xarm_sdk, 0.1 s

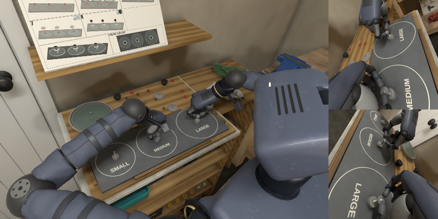R 441 -177 63, 19 -8 -98, 36 93 0, 6, tips 18 31 107, 18 60 108, 7 45 63, -11 42 56, -22 41 51. L 441 24 62, 0 0 -100, -40 92 0, 6, tips 18 -31 107, 18 -61 108, 6 -44 66, -10 -41 59, -22 -41 54. Base. Camera 11 306 671, 59 -43 -68, -54 -84 5
right.set_servo_cartesian([441.0, -177.0, 62.6, -180.0, 11.9, 158.7])
right.set_gripper_position(57)
right.move_thumb(17.5, 31.4, 107.0)
right.move_index(18.0, 60.5, 107.9)
right.move_middle(6.5, 45.3, 62.6)
right.move_ring(-10.5, 42.3, 56.2)
right.move_little(-21.9, 41.5, 50.9)
left.set_servo_cartesian([440.8, 23.6, 62.0, 179.9, -0.1, -156.6])
left.set_gripper_position(55)
left.move_thumb(17.6, -31.2, 106.9)
left.move_index(18.2, -61.0, 108.0)
left.move_middle(6.5, -43.9, 66.2)
left.move_ring(-9.7, -41.3, 59.3)
left.move_little(-21.6, -40.7, 53.7)
base.move(0.0, 0.0, 0.0)

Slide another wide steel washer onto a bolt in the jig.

right.set_servo_cartesian([441.0, -178.0, 54.0, -180.0, 11.9, 158.7])
right.set_gripper_position(0)
right.move_thumb(18.1, 36.2, 104.1)
right.move_index(19.2, 54.3, 105.1)
right.move_middle(6.5, 44.4, 63.1)
right.move_ring(-10.7, 42.5, 56.0)
right.move_little(-21.5, 41.5, 50.8)
left.set_servo_cartesian([441.0, 23.5, 53.9, 179.9, -0.1, -156.6])
left.set_gripper_position(0)
left.move_thumb(16.9, -33.3, 104.8)
left.move_index(18.9, -56.5, 105.6)
left.move_middle(6.5, -43.9, 66.3)
left.move_ring(-9.8, -41.2, 59.3)
left.move_little(-21.2, -40.7, 53.4)
base.move(0.2, 0.0, 0.0)
